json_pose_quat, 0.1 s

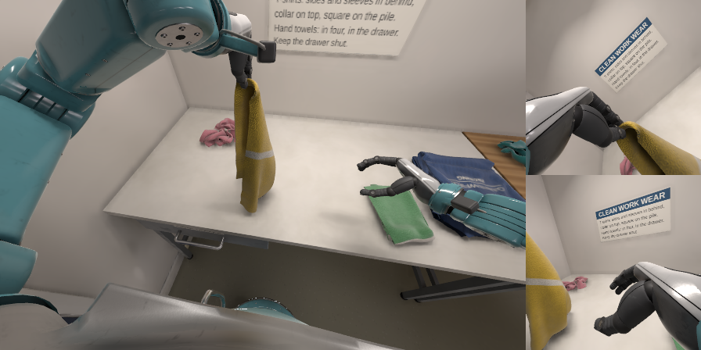R 459 -197 1041, 12 82 -56, 98 0 21, 60, tips 15 9 124, 21 84 125, 4 84 126. L 503 117 1252, 42 1 -91, -91 0 -42, 0, tips 16 -34 125, 22 -49 125, 5 -49 126. Base. Head 10 50. Camera 132 13 1396, 63 11 -77, 18 -98 0
{"right": {"position": [0.459, -0.197, 1.041], "rotation": [0.256, -0.590, -0.658, -0.391], "gripper": 0.060, "thumb": [0.015, 0.009, 0.124], "index": [0.021, 0.084, 0.125], "middle": [0.004, 0.084, 0.126]}, "left": {"position": [0.503, 0.117, 1.252], "rotation": [0.156, -0.691, 0.689, -0.150], "gripper": 0.000, "thumb": [0.016, -0.034, 0.125], "index": [0.022, -0.049, 0.125], "middle": [0.005, -0.049, 0.126]}, "base": [0.000, 0.000, 0.000], "head": [0.176, 0.873]}

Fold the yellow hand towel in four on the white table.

{"right": {"rotation": [0.258, -0.590, -0.658, -0.391], "thumb": [0.015, 0.010, 0.124], "index": [0.021, 0.083, 0.125]}, "left": {"position": [0.502, 0.115, 1.252], "rotation": [0.155, -0.691, 0.690, -0.152], "thumb": [0.020, -0.073, 0.106], "index": [0.018, -0.023, 0.111], "middle": [0.005, -0.034, 0.118]}}
